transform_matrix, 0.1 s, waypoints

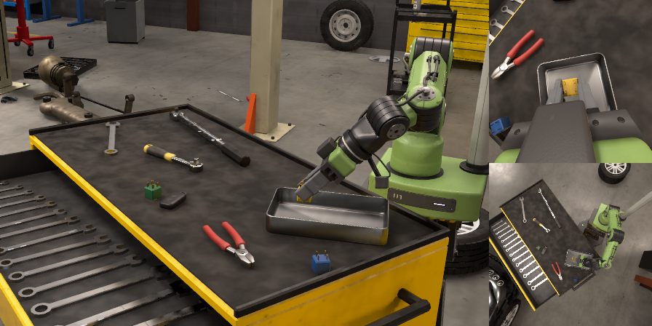R 527 -143 1133, 13 -66 -74, -98 -19 0, 27. Camera 1669 216 1655, -85 -37 -36, -41 91 2
matrix: 0.147 -0.981 0.127 0.527 -0.730 -0.195 -0.656 -0.143 0.668 0.004 -0.744 1.133; gripper: 0.027

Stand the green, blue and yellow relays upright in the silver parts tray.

matrix: 0.144 -0.981 0.133 0.527 -0.726 -0.196 -0.659 -0.156 0.672 -0.002 -0.740 1.100; gripper: 0.000
